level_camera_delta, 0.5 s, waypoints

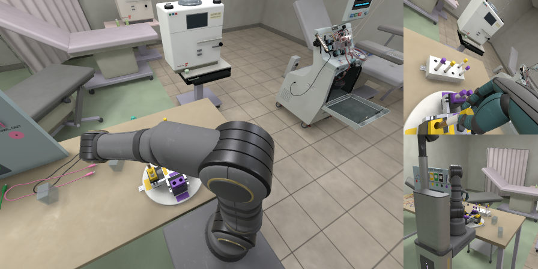R -207 476 319, 0 100 0, 34 0 94, 8, tips 13 28 104, 18 47 105, 3 50 105. Base. Camera 672, 0 75 66, 100 0 0

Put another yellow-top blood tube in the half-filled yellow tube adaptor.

R498522499501500500492t501510497i500494498m500497499 B500500500
